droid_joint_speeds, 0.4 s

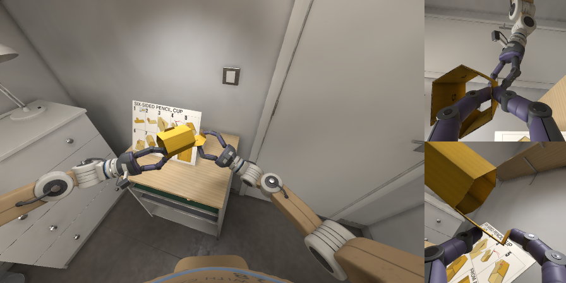R joints 22 6 -31 74 -22 26 74, 507 25 280, 53 78 33, 60 -62 50, 33, tips 0 -25 146, 0 25 146. L joints 37 58 -61 101 -8 36 62, 415 141 289, 27 -96 1, -13 -5 -99, 0, tips 0 3 145, 0 -8 146. Torso joints 587. Camera 99 -1 660, 72 -2 -70, -3 -100 0

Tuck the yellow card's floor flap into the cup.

[0.27, 0.24, -0.23, 0.21, -0.08, -0.25, -0.26, 0.80, 0.000, 0.007, -0.002, 0.000, -0.012, -0.004, 0.00, 0.00, 0.00, 0.00, 0.00, 0.00, 0.00, 1.00, 0.000, 0.000, 0.000, 0.000, 0.000, 0.000, 0.000]
